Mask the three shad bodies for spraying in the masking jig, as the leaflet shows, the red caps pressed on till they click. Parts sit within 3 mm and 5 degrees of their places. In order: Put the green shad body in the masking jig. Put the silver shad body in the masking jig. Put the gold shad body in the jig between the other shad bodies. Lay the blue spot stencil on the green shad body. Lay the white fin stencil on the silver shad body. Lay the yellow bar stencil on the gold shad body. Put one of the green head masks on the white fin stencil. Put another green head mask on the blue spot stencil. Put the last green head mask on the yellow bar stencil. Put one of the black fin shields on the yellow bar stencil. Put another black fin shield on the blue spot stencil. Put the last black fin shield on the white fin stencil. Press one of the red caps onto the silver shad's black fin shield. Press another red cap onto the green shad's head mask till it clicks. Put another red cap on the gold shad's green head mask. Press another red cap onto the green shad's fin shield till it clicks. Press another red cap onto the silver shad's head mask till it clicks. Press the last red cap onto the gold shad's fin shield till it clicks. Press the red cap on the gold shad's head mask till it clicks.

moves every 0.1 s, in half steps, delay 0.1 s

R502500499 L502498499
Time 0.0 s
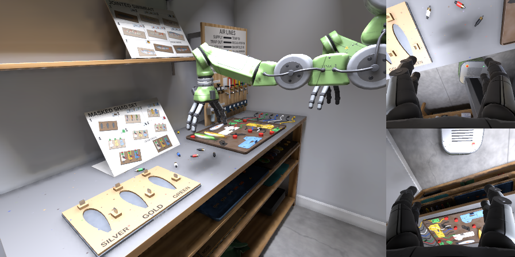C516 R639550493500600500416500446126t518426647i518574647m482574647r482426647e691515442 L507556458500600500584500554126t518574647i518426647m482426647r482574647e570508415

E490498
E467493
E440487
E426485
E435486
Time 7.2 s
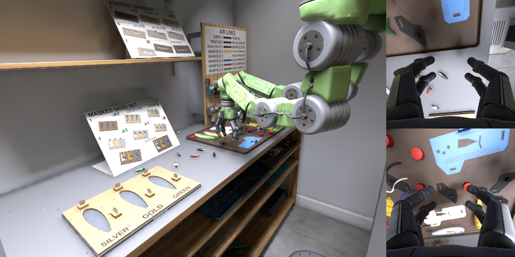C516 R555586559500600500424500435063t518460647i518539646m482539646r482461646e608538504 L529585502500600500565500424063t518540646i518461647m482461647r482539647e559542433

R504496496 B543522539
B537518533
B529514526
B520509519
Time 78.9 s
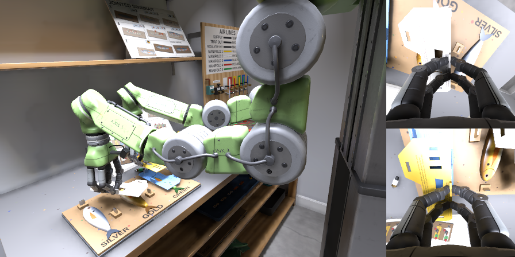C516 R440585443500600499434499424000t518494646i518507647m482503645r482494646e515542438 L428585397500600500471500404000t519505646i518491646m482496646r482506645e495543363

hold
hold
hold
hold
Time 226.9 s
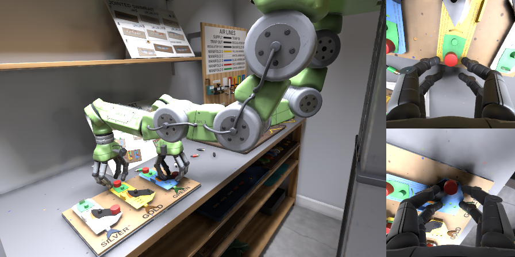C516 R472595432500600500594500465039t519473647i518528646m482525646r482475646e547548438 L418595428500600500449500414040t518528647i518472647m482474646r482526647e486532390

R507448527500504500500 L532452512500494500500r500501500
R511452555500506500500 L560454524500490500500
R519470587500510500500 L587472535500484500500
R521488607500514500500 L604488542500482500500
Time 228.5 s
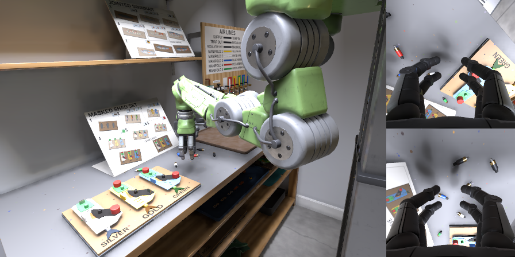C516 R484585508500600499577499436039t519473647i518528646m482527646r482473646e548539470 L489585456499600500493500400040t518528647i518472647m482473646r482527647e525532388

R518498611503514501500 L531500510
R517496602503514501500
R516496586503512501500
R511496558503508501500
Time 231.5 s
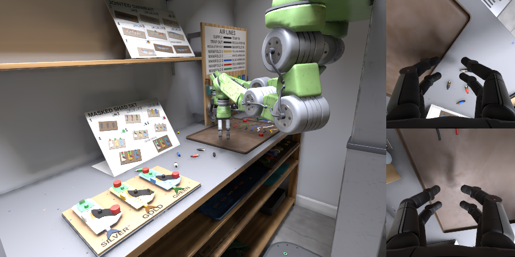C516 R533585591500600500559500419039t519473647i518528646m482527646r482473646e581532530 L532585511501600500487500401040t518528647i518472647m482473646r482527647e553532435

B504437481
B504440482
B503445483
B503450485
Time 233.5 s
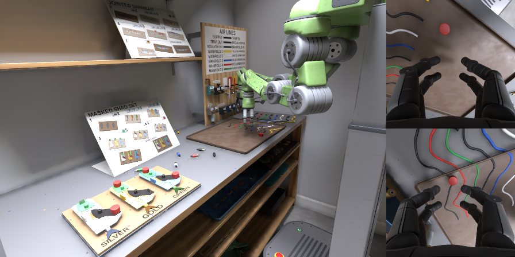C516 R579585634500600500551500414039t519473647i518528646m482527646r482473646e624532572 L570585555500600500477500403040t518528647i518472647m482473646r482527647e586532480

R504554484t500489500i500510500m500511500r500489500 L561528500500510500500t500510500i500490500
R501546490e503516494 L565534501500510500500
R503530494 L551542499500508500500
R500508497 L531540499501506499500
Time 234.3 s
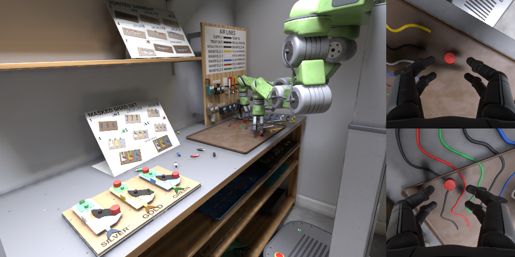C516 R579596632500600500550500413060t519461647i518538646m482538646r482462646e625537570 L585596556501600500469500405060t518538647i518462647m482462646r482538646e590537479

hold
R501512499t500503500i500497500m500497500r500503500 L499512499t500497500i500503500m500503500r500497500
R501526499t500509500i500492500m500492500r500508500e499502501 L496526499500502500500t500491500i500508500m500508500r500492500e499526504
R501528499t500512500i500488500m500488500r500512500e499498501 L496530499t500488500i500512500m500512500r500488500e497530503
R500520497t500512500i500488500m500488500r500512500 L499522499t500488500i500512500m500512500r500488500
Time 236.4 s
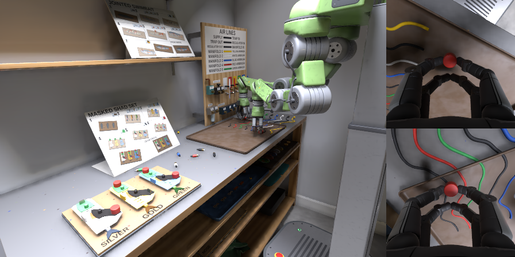C516 R578597631500600500548500412019t519483646i518519646m482506642r482494642e625537569 L583597556501600500468500405020t518516647i518480647m482494642r482506642e589541479

R460472406500558500500e490524449 L405472473500510500500m500502499r500498499e473500496
R454486392499566499500e489526442 L390486470500512500500i500516494m500502499r500498499e469502498
R451490389499568499500e491512469 L388490470500512500500i500515495m500501500r500499500e466504501
R452492391499568499500 L388492470499512501500t500490496
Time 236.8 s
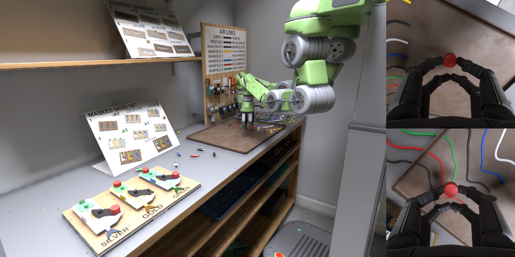C516 R571590615499600501513501401019t519483646i518519646m482506642r482494642e624541559 L566590552501600501462501408021t518517647i518480647m482493643r482507643e585541478

R453492389499568499500 L389492472500512503500m500501500
R455494388497568500500 L390492470500512503500
R455492391497568500500 L390490470500512503500t500490497i500514496m500501500r500499500
R454494392499568499500 L389492472499512501500t500491497
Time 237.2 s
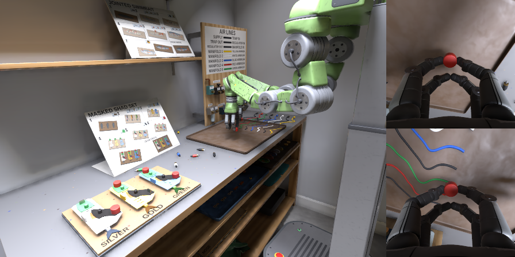C516 R561588593500600501466500406019t519483646i518519646m482506642r482494642e622545548 L543588546501600500454501411021t518517647i518480647m482493643r482507643e577541478

R454494392499568499500 L389492472499512501500
R454494392497568500500e479502458 L388492470501512501500i500513496m500499500r500501500
R454490392499568501500e481492459 L389490472501512501500t500492497i500512496m500498500r500502500
R455492391499568501500e478488460 L389490472500512503500t500493497i500511496
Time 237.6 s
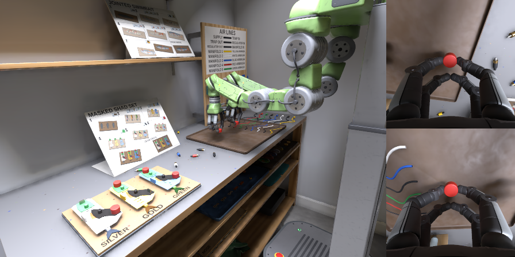C516 R551587571500600500425500433019t519483646i518519646m482506642r482494642e618547539 L519587540502600500446501416021t518517647i518480647m482493643r482507644e566540481

R456492395500566500500t499512496i500480493e475492462 L393490473500512503500t500493498i500511497m500498501r500502501e462494511
R462492409500558500500 L407492475500510503500t500492497i500512496m500500501r500499500
R470492427499548501500 L425492481500508503500t500489496i500516494m500504498r500496498
R485494458499528501500 L456492491
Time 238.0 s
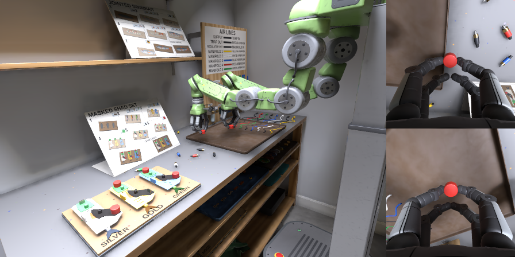C516 R542586549501600501404501474019t518483646i518519646m482506642r482494642e613546530 L497586534502600500439501421021t518517647i518480647m482490644r482509644e553537484

L487496499500502503500i500515495m500503498r500498499
Lt500490496i500514495m500501500
R504498501499500501500
hold
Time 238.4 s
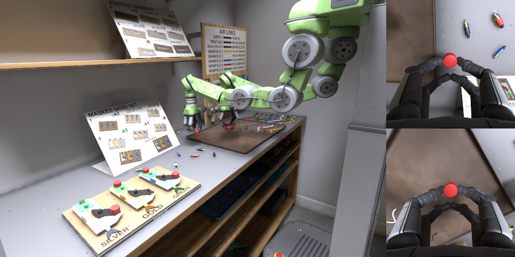C516 R540585544500600500401500486019t518483646i518518646m482506642r482494642e612546528 L491585533501600500437500422021t518517647i518480647m482493643r482507643e550536485

hold
hold
hold
R506498503 L506498500
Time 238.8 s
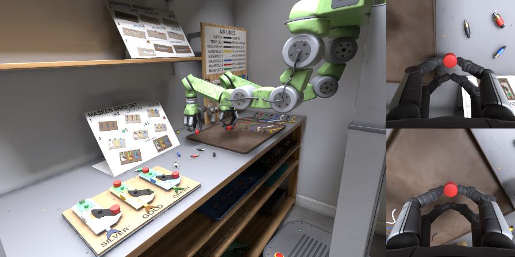C516 R539585544500600500401500486019t518483646i518518646m482506642r482494642e612546529 L491585533501600500437500422021t518517647i518480647m482493643r482507643e550536485

L507496501
hold
hold
hold
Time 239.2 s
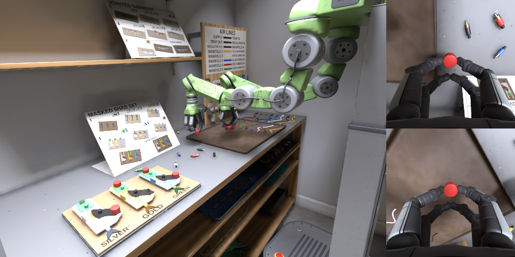C516 R540585544500600500401500486019t518483646i518518646m482506642r482494642e612546529 L492585533500600500438500422021t518517647i518480647m482493643r482507643e550536484

B500502500
Rt501513495i499481492 B500506501
L501498499 B499514503
Ri499481492 B498522505
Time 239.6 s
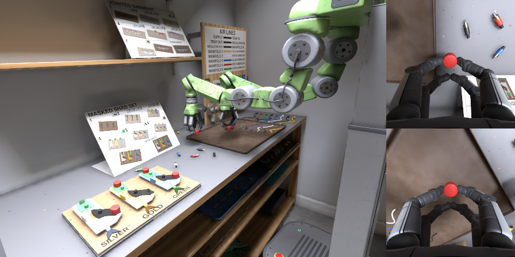C516 R539585543500600500401500486019t518483646i518518646m482506642r482494642e611546528 L491585532500600500438500422021t518517647i518480647m482493643r482507643e549536484

Ri499481492 B498529507
Ri499481492 B497535509
Ri499481492 L499500496 B497542510
Ri499481492 B496548511
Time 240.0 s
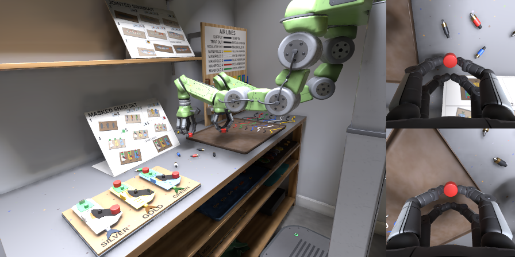C516 R529585531500600500401500483019t519483646i518518646m482506642r482494642e603546519 L481585519500600500439500420021t518517647i518480647m482493643r482507643e542536474

Ri499481492 B496553512
Ri499481492 B496556513
Ri499481492 B496560514
Ri499481492 B495563515
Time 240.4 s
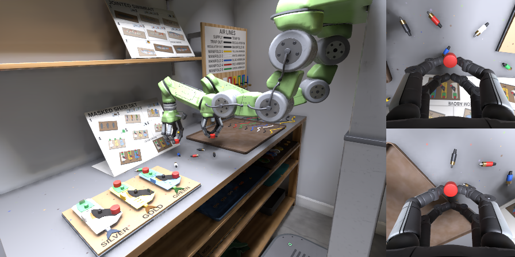C516 R512585511500600500402500480019t519483646i518518646m482506642r482494642e587546502 L464585497500600500442500418021t518517647i518480647m482493643r482507643e527536454

Ri499481492 B495566515
Ri499481492 B495566515
Ri499481492 B495566515
B494565515
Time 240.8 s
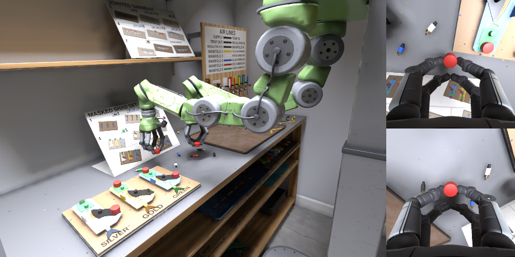C516 R492585485500600500403500476019t519483646i518518646m482506642r482494642e568546480 L445585469501600500446500416021t518517647i518480647m482493643r482507643e510536430

B495564515
B495562515
R504498502 B496558514
B496553512
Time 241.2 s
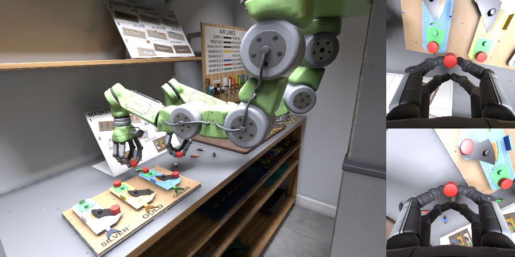C516 R474585458500600500404500472019t519483646i518518646m482506642r482494642e549546456 L428585440501600500449500414021t518517647i518480647m482493643r482507643e494536404

B496548511
B496543510
B497537509
B498530507
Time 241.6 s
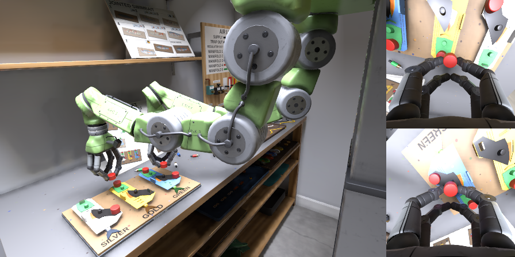C516 R461585439500600500405500469019t519483646i518518646m482506642r482494642e537546438 L416585419501600500452500412021t518517647i518480647m482493643r482507643e483536384

B499523505
B499516503
B499509502
hold
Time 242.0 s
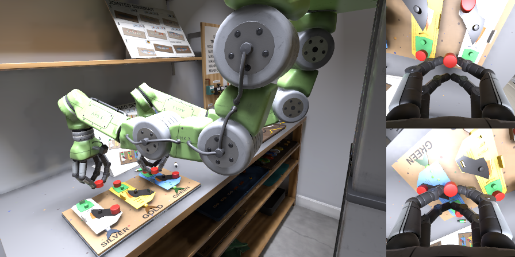C516 R456585430500600500405500467019t519483646i518518646m482506642r482494642e530546429 L410585410501600500453500412021t518517647i518480647m482493643r482507643e477536374

hold
hold
hold
hold
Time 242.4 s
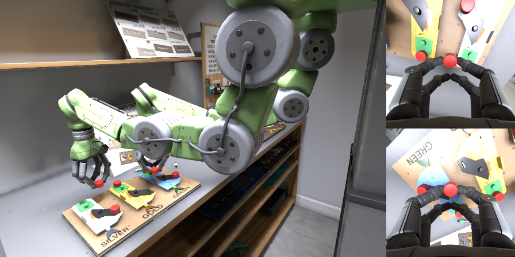C516 R456585430500600500406500467019t519483646i518518646m482506642r482494642e530546428 L411585410500600500453500412021t518517647i518480647m482493643r482507643e477536373

L478500486500502500500
L457502477500506500500
L444508473500506500500
L448516475500506500500
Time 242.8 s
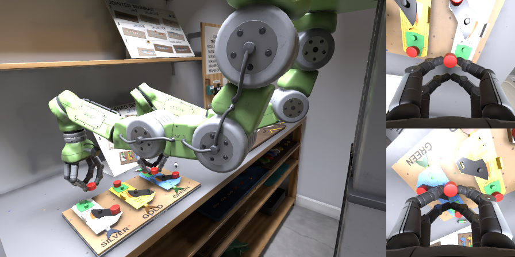C516 R456585429500600500406500467019t519483646i518518646m482506642r482494642e529546428 L404586406501600500451500413021t518517647i518480647m482493643r482507643e474535372

L464522481
L483526490500502503500
L498518497t500489496i499514495
Li499514495
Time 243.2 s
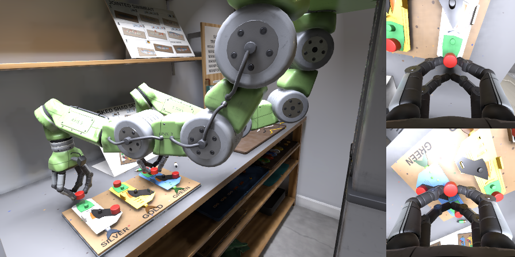C516 R456585429500600500406500467019t519483646i518518646m482506642r482494642e530546428 L397591403501600500449500414021t518517647i518480647m482493643r482507643e467534372

Li499514495
Li499514495
L503496500i499514495e500488500
L503488500i499514495e500484500
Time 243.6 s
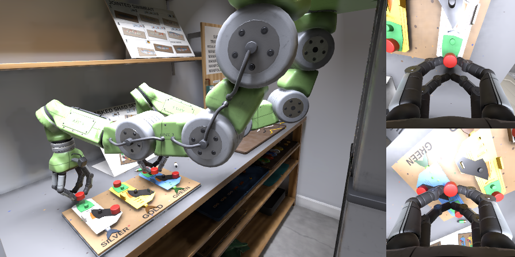C516 R456585429500600500406500467019t519483646i518518646m482506642r482494642e530546428 L397591403500600500449500414021t518517647i518480647m482493643r482507643e468535372

L504482502501500502500i499514495e500488500
L506496501i499514495e500500500
Re498498501 L504512502i499514495e498508501
L504520502i499514495
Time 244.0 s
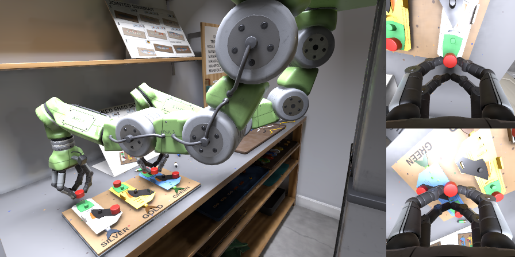C516 R456585429500600500406500467019t519483646i518518646m482506642r482494642e530546428 L398590403500600500449500414021t518517647i518480647m482493643r482507643e468533372

L503516500i499514495
L503512500i499514495
L504510499i498514495
L503508500i498514495
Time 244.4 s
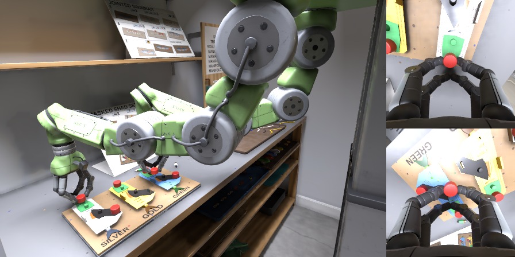C516 R456585429500600500406500467019t519483646i518518646m482506642r482494642e530546428 L397594403500600500449500414021t518517647i518480647m482493643r482507643e468535372

L503508500i498514495
L503508500i498514495
L503508500i498514495
Li498514495
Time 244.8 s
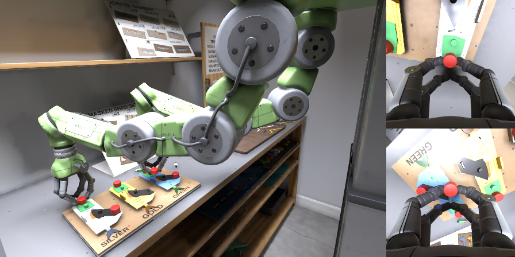C516 R456585429500600500406500467019t519483646i518518646m482506642r482494642e530546428 L398596404500600500449500414021t518517647i518480647m482493643r482507643e468536372

Li498514495
Li498515495
Li498515495r500498499
L503502500i498515495m500502499
L503506500i498515495
L503512500i498515495
L503514500i498515495
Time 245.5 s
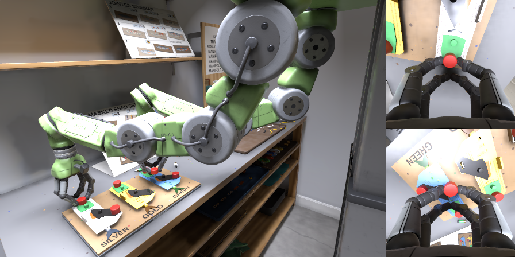C516 R456585429500600500406500467019t519483646i518518646m482506642r482494642e530546428 L397596404500600500449500414020t518517647i518480646m482493643r482507643e468536372

L503516500t501489496i498516495m500503499r500497499
L503516500t500488496i498517495r500496499
Li498517494m500504498r500496498
L503510500i498517494
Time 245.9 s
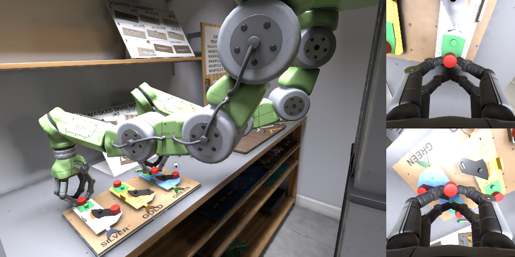C516 R456585429500600500406500467019t519483646i518518646m482506642r482494642e530546428 L397597404500600500449500414020t519516646i518480646m482493643r482506643e468536372

L503504500i498517495
L503500500i498517495r500497499
L503496500i498517495m500503499
L503496500i498517495
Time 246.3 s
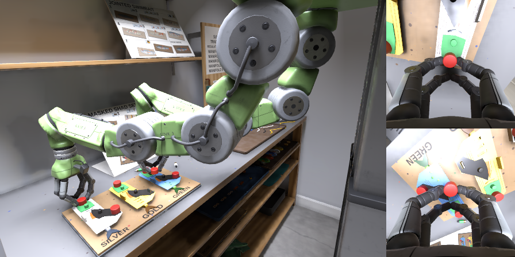C516 R456585430500600500406500467019t519483646i518518646m482506642r482494642e530546428 L397596403500600500449500414020t518516647i518480646m482493643r482506642e468536372

Lt500491497i498514496m500499500r500501500
Li498513496
Lt500492497i498513496m500499500
Lt500494498i499509497
Lt500498499i500503499
Lt500501500i500499500
Lt500501500i500499500m500499500r500501500
Lt500502500i500498500m500498500r500502500
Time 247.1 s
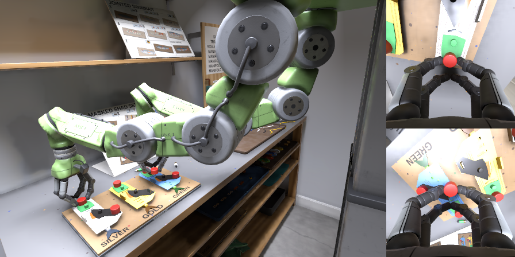C516 R456585429500600500406500467019t519483646i518518646m482506642r482494642e530546428 L397596404500600500449500414024t518518647i518478647m482492643r482508643e468536372

Lt500502500i500498500m500497500r500503500
Lt500506499i500495499m500492501r500509501
Lt500509500i500492500m500486503r500515503
Lt500507500i500495500m500486503r500515503
Li500498500m500489502r500511502
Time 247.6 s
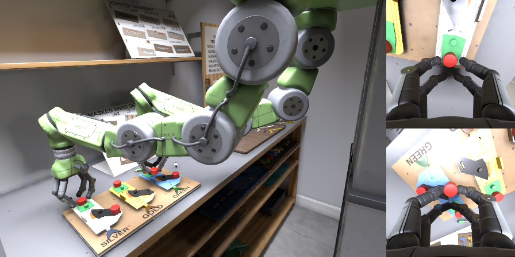C516 R456585429500600500406500467019t519483646i518518646m482506642r482494642e530546428 L397596404500600500449500414037t518526647i518473647m482482645r482518644e468536372

Li500501500m500493501r500506501
Lr500503501
L503496500r500502501
L503486500
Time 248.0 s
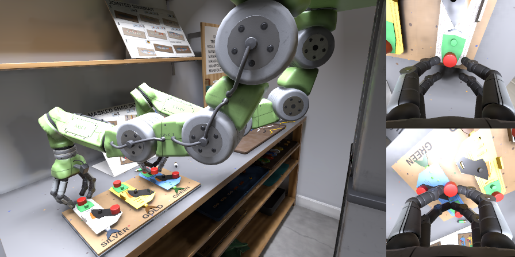C516 R456585429500600500406500467019t519483646i518518646m482506642r482494642e530546428 L397596404500600500449500414039t518528647i518472647m482474646r482526646e468536372

R502498496 L503474500
R497498478 L505460497
R490502458 L507452490
R487510448 L512456472
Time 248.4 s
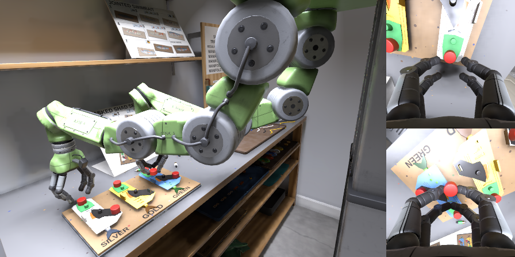C516 R455585427500600500406500467019t519483646i518518646m482506642r482494642e529545427 L398590403499600500449500414039t518528647i518472647m482473646r482527647e468534372

R486518449 L518470456
R493526466 L520484452
R500526486 L515492462499502498500
R503516498 L510498480
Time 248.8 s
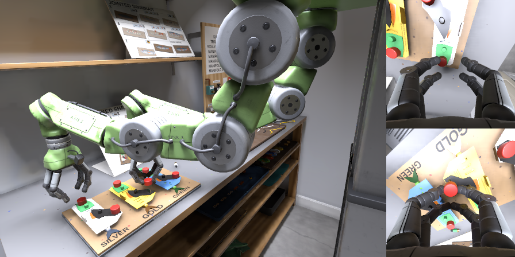C516 R452590418500600500406500467019t519483646i518518646m482506642r482494642e527546423 L400585395499600500449500414039t518528647i518472647m482473646r482527647e472534367

R501506502 L505498494499500498500
hold
hold
R504488499500498500500
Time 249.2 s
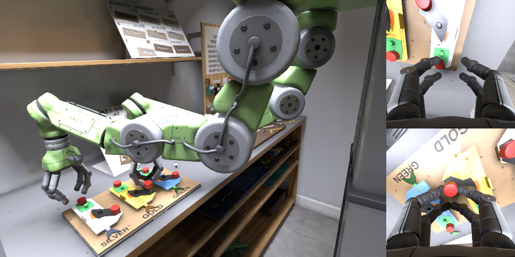C516 R452591418500600500406500467019t519483646i518518646m482506642r482494642e527548423 L401585393500600500449500414039t518528647i518472647m482473646r482527647e472534366

R504482499
R504494499
R504514499
R503522500
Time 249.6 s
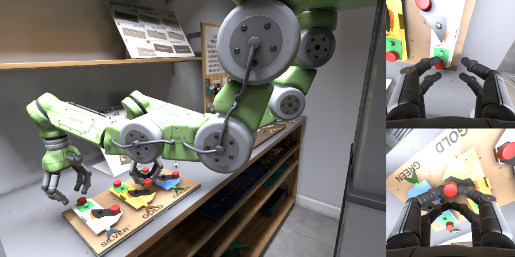C516 R452590418500600500406500466019t519483646i518518646m482506642r482494642e527547423 L401585393500600500449500414039t518528647i518472647m482473646r482527647e472534366

R501516502
R503512500
R503510500
R503510500
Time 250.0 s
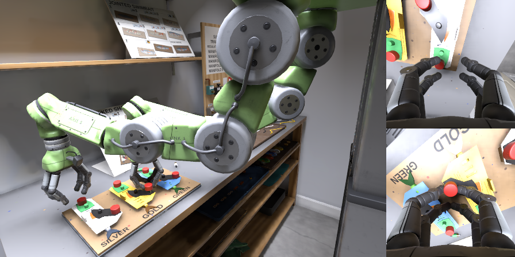C516 R452594418500600500406500466019t519483646i518518646m482506642r482494642e527549423 L401585393500600500449500414039t518528647i518472647m482473646r482527647e472534366

R503508500
R504508502
R504510502
hold
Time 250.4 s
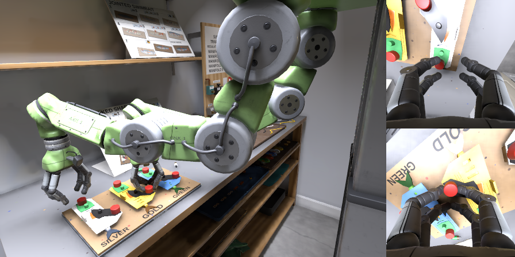C516 R452596418500600500406500466019t519483646i518518646m482506642r482494642e528550423 L401585393500600500449500414039t518528647i518472647m482473646r482527647e472534366

hold
R503506500t499514494i500478490m500492496r500508496
R503512500t499516494i500476489m500490495r500510495
R503514500
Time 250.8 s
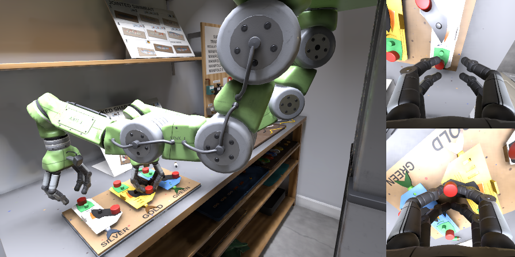C516 R452597418500600500406500466019t519482646i518517645m482506642r482494642e528550423 L401585393500600500449500414039t518528647i518472647m482473646r482527647e472534366

R504516502t500518493i500475489m500488494r500512494
R504516502
hold
R504510502i500476490
R504504502
